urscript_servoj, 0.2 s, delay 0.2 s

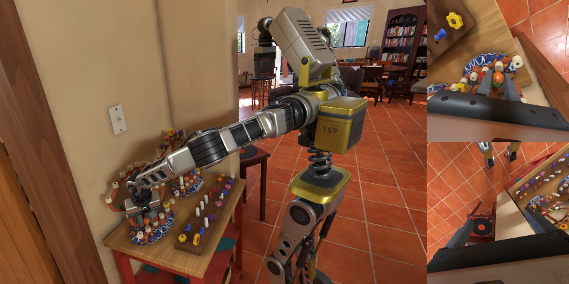R joints 151 27 -108 93 -36 101 -118, 327 -97 1329, 0 0 -100, 0 100 0, 110. L joints 78 89 -110 73 113 -48 -46, 352 601 874, 24 -9 -97, 34 94 0, 25. Torso joints 476. Base. Camera -334 864 1456, 68 -62 -38, -69 -72 -6
servoj([2.6423, 0.4695, -1.8875, 1.6234, -0.6301, 1.7577, -2.0540]) # right
rq_move(0) # right
servoj([1.3638, 1.5588, -1.9209, 1.2749, 1.9706, -0.8459, -0.8094]) # left
rq_move(197) # left
set_torso([0.476])
set_base([0.000, 0.000, 0.0000])

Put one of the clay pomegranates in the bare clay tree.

servoj([1.3532, 1.5496, -1.9272, 1.2651, 1.9832, -0.8317, -0.8182]) # left
rq_move(204) # left
set_base([0.000, 0.000, -0.0004])
